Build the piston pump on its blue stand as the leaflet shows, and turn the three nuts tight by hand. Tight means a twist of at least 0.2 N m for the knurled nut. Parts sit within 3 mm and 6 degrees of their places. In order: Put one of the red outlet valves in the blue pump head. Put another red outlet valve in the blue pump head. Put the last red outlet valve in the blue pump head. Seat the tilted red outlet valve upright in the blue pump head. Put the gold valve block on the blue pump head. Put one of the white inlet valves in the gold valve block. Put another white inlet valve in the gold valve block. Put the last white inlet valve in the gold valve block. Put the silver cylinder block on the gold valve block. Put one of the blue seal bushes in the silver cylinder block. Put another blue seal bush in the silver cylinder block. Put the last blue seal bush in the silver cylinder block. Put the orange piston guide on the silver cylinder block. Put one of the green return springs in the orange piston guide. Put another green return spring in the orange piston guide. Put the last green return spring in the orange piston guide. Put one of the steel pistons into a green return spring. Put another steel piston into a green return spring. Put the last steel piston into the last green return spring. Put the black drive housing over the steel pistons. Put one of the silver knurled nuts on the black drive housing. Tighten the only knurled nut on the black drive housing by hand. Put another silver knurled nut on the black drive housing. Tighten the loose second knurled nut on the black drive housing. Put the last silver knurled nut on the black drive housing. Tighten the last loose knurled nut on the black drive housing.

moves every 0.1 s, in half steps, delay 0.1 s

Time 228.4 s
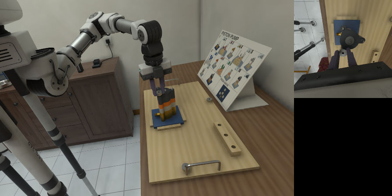C532 R504587391501600501596499527023e445522461

R498500502498592500500
R498500502500610500500
R498500502500620500500
R498500502500622500500e509544509
R498500502502622500500
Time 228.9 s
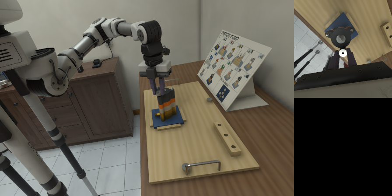C532 R504587391501600500586499449023e447529463

R498500502502622500500
R498500502500622500500
R498500502500624500500
R498500502502624500500e510536501
R498500502502622500500
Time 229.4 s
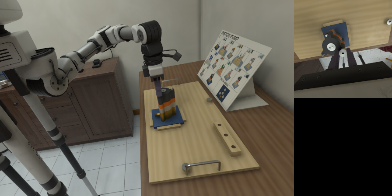C532 R504587391501600500495500400023e449538464

R498500502502622500500e502514502
R498500502502622500500e496490501
R498500502502624500500
R498500502502624500500
R498500502502622500500e498496502
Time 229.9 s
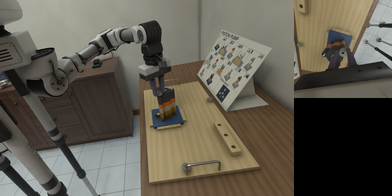C532 R504587391501600500409501458023e450542464

R498500502502622500500e496488501
R498500502502622500500
R498500502502624500500e502514502
R496500501500624500500e496494501
R496500501502622500500
